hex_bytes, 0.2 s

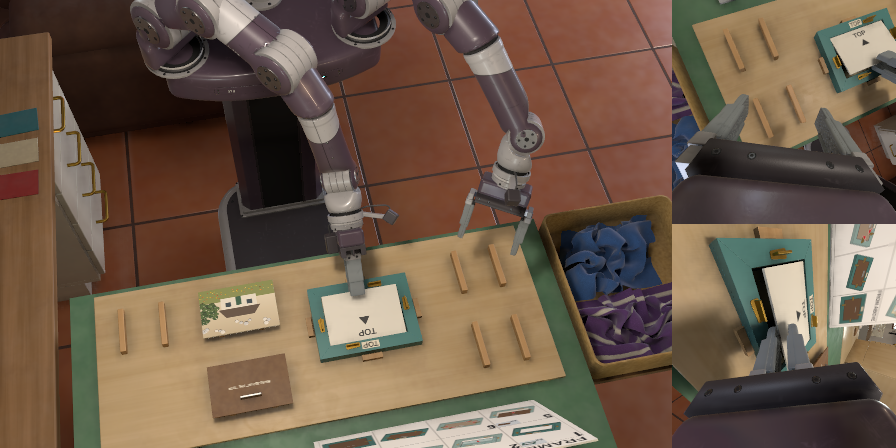R 31 1457 710, 14 65 -75, 12 -76 -64, 15. L 286 1380 777, -21 83 -51, -93 -2 36, 94. Base. Camera 1509, -1 86 51, 100 1 0

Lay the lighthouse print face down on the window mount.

7E683E79F93F804830D7F800800800800800800000800800800
